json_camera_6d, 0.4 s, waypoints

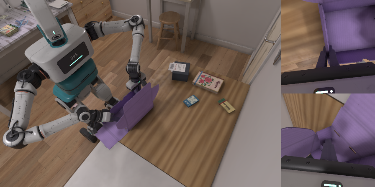R -89 165 1010, 78 23 59, -62 15 77, 0. L -13 8 1134, 10 58 81, -67 64 -37, 9. Base. Camera 1728, -10 -58 -81
{"right": {"position": [-0.089, 0.165, 1.010], "rotation": [-0.089, 0.961, -0.261, -0.623, 0.151, 0.768], "gripper": 0.000}, "left": {"position": [-0.013, 0.008, 1.134], "rotation": [0.732, 0.508, -0.455, -0.674, 0.637, -0.373], "gripper": 0.009}, "base": [0.000, 0.000, 0.000]}

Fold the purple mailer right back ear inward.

{"right": {"position": [-0.059, 0.166, 1.008], "rotation": [-0.070, 0.922, -0.381, -0.578, 0.274, 0.769], "gripper": 0.000}, "left": {"position": [-0.013, 0.012, 1.140], "rotation": [0.732, 0.511, -0.451, -0.674, 0.642, -0.367], "gripper": 0.006}, "base": [0.000, 0.000, 0.000]}
